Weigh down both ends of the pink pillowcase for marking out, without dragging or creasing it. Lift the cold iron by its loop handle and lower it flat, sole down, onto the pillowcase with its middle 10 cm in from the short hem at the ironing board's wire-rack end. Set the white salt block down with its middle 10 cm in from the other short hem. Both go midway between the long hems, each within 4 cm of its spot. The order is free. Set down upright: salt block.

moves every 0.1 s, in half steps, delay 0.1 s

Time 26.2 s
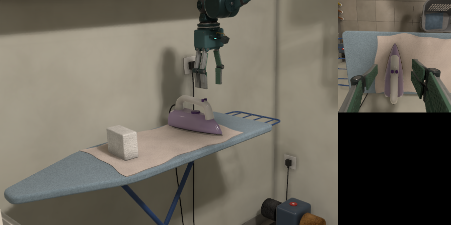C515 R537578661500600500425500434090e610454527

hold
hold
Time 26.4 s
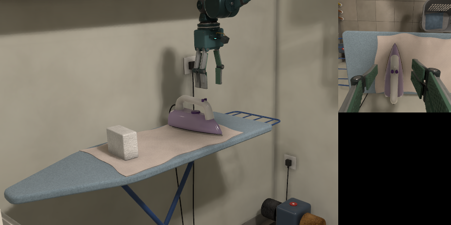C515 R537578661500600500425500434090e610454527

done
